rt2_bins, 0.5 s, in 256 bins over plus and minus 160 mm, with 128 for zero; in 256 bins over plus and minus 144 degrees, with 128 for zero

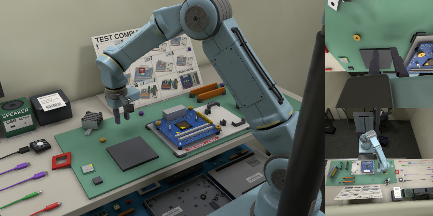R 554 214 80, 0 0 -100, 16 -99 0, 25. Base. Camera -257 564 625, 73 -46 -50, -55 -84 -2

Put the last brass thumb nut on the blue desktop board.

0 130 178 107 128 128 156 167 128 128 128
